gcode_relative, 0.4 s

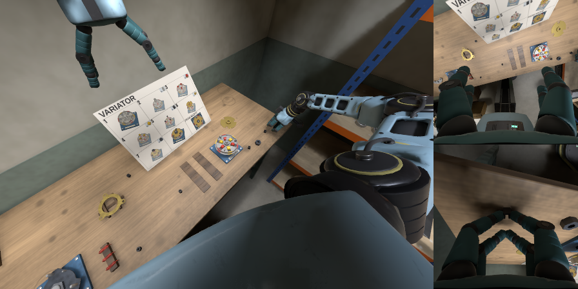R 439 -533 26, 31 18 -93, -50 87 0, 7, tips 19 -10 130, 19 14 131, -19 6 130, -19 -6 130. L 473 -4 454, 0 0 -100, 0 -100 0, 112, tips 19 66 131, 19 -66 131, -19 -66 131, -19 66 131. Base. Camera 117 -35 619, 49 -25 -83, -45 -89 0

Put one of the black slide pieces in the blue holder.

T1 G91 G1 X7.5 Y45.7 Z43.9 A-0.1 B-0.1 C-2.0 S0.0
T1 M100 (index) 0.0 -1.0 -0.4
